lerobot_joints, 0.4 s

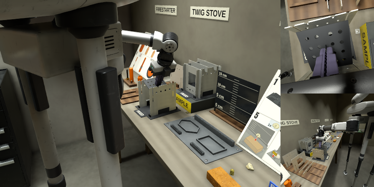R joints -68 106 90 124 98 95 -124, 669 124 141, 15 39 -91, 93 -37 0, 2. Torso joints 655. Base. Camera -136 -484 520, 68 62 -39, 65 -75 -4
{"j1.pos": -68.3, "j2.pos": 105.8, "j3.pos": 90.4, "j4.pos": 124.2, "j5.pos": 97.7, "j6.pos": 94.9, "j7.pos": -124.0, "grip.pos": 2, "t1.pos": 654.7, "forward.pos": 0.0, "left.pos": 0.0, "turn_left.pos": 0.0}

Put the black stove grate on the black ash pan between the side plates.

{"j1.pos": -71.6, "j2.pos": 99.4, "j3.pos": 90.5, "j4.pos": 119.8, "j5.pos": 93.2, "j6.pos": 90.3, "j7.pos": -117.2, "grip.pos": 0, "t1.pos": 654.7, "forward.pos": 0.0, "left.pos": 0.0, "turn_left.pos": 0.0}
